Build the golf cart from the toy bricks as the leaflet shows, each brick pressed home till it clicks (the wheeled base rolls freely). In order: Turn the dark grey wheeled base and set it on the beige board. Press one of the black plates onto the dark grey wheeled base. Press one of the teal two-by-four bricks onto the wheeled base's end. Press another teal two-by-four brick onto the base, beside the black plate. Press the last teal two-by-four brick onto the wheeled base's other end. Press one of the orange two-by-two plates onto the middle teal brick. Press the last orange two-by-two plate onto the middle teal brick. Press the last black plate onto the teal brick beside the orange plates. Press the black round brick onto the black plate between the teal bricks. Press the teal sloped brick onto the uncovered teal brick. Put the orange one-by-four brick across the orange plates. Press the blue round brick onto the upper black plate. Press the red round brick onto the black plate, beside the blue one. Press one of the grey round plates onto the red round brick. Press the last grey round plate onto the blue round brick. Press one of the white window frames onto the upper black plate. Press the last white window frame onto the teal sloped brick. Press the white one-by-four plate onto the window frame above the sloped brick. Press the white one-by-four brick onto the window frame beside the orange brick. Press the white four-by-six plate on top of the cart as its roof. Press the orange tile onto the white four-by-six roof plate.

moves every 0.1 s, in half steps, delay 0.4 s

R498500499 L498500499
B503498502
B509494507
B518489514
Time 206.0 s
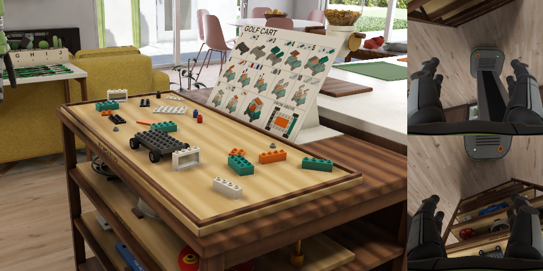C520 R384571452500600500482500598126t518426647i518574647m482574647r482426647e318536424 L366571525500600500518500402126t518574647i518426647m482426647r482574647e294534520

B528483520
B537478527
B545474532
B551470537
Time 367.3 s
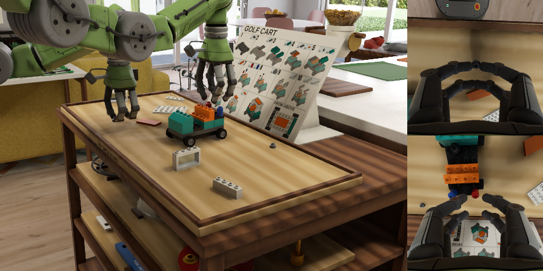C520 R504574530500600500442500581026t519479647i518521646m482521646r482479646e457529471 L443591530500600500446500584010t518514631i518488630m482494629r482505629e372549506

R489504498
R499514499
R498520496
R495522493r500499501
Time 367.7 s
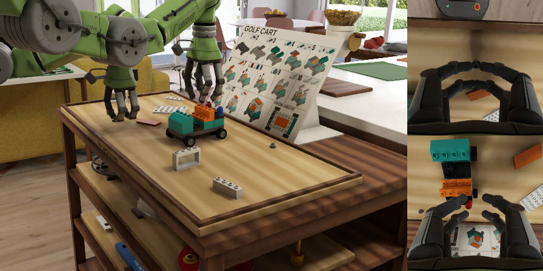C520 R495573529499600500441500581026t519479647i518521646m482521646r482479646e452531469 L443591530500600500446500584010t518514631i518488630m482494629r482505629e372549506

R494528492
Rr500498502
R496526496t500498501r500497502
R499516499
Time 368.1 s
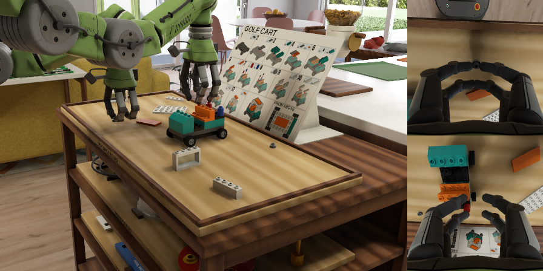C520 R494574529499600499441500581025t519479646i518521646m482521646r482480645e452532469 L443591530500600500446500584010t518514631i518488630m482494629r482505629e372549506

R499506501
R499498501t500497502r500497503
R497494497
R496494496r500498502
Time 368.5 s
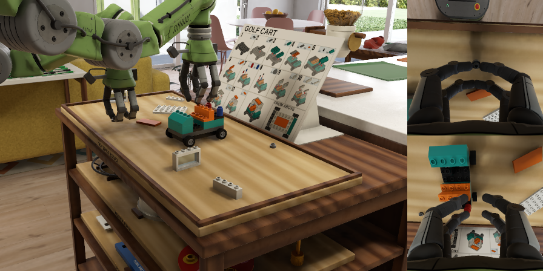C520 R494575529500600499441501581024t519481646i518521646m482521646r482481645e451533469 L443591529500600500446500584010t518514631i518488630m482494629r482505629e373549506

Rt500501499r500498501
hold
R500498497r500501499
hold
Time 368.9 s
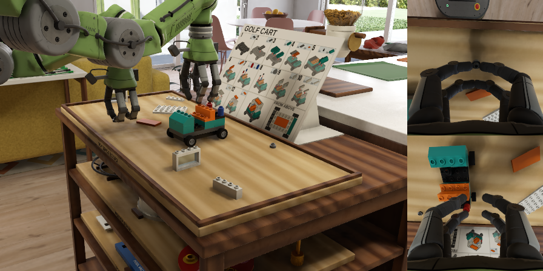C520 R494574529499600499441501581027t519478647i518521646m482521646r482479647e452532469 L443592530500600500446500584010t518514631i518488630m482494629r482505629e372550506

hold
hold
R499498499
hold
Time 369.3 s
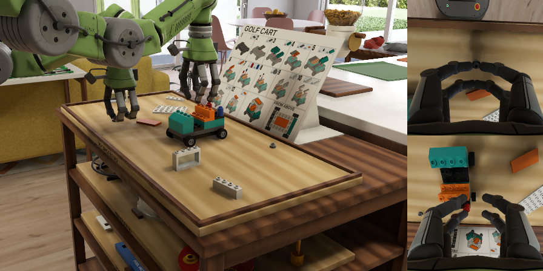C520 R494574529499600499441500581026t519479646i518521646m482521646r482477648e452532469 L443591530500600500446500584010t518514631i518488630m482494629r482505629e372549506

hold
R500498497
R500492497500498500500 L500498497
R507478493500494500500
R516468485500484500500 L501494499
R538478470500454500500 L507480498
R556494457500424500500 L521464498
